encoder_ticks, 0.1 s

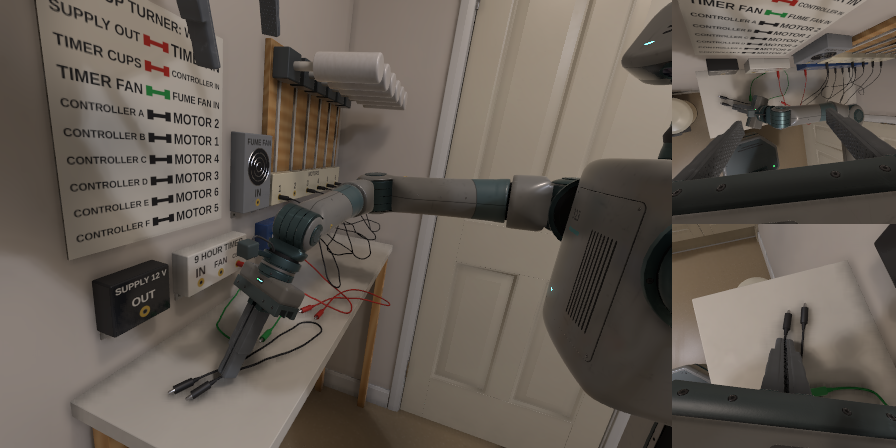R joints 85 11 -94 96 -107 59 24, 612 155 28, 20 43 -88, 90 -43 0, 3. L joints -31 144 58 81 150 -78 41, 595 165 513, 18 -49 -85, 0 -86 50, 128. Torso joints 654. Base. Camera 336 510 403, 31 -92 -25, -93 -34 10
3015,2172,975,3138,831,2720,2323,3,1691,3689,2708,2974,3753,1166,2513,128,654,0,0,2048

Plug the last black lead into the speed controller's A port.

3011,2193,970,3202,803,2730,2371,0,1691,3689,2708,2974,3753,1166,2513,128,654,0,0,2048
